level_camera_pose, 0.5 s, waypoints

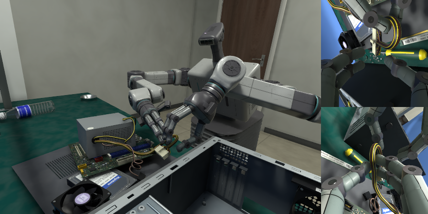R 26 251 476, 42 25 -87, -38 -83 -42, 4, tips 0 -13 147, 12 7 148, -12 9 148. L 49 227 419, -60 72 -36, 71 68 19, 30, tips 0 24 145, 12 -23 147, -12 -23 147. Camera 355, 2 31 95, 100 -5 0
R507563369542525413462417458004t500500500i500500500m500500500 L512557355440572464571568519030t500500500i500500500m500500500

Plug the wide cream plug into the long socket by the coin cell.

R507563369542525413462417458000t500520491i500485493m500483492 L513558355436567462567572514030
